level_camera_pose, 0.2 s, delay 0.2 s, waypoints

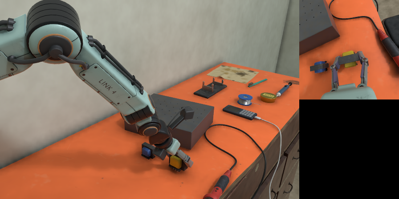R 79 441 601, 40 79 47, 76 0 -65, 47. Camera 478, 0 42 91, 100 -1 0
R520610400540579547576500435047

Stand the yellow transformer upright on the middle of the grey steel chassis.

R520593415540579547576500435038
